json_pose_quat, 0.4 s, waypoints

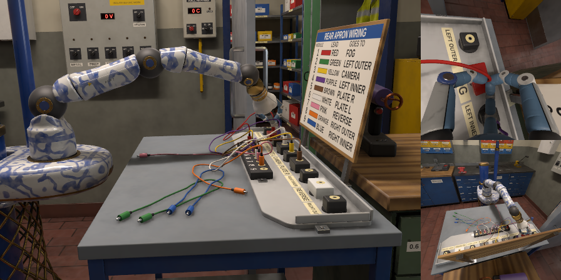R 814 208 932, 47 49 -73, 76 -65 6, 2, tips 0 -15 133, 6 2 133, -6 2 134. Base. Camera 520 -1242 1203, 3 97 -22, 100 -4 -3
{"arm": {"position": [0.814, 0.208, 0.932], "rotation": [0.129, -0.840, -0.400, -0.343], "gripper": 0.002, "thumb": [0.000, -0.015, 0.133], "index": [0.006, 0.002, 0.133], "middle": [-0.006, 0.002, 0.134]}, "base": [0.000, 0.000, 0.000]}

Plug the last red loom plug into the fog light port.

{"arm": {"position": [0.814, 0.208, 0.928], "rotation": [0.129, -0.840, -0.401, -0.343], "gripper": 0.000, "thumb": [0.000, -0.011, 0.131], "index": [-0.001, -0.001, 0.128], "middle": [0.002, -0.002, 0.128]}}
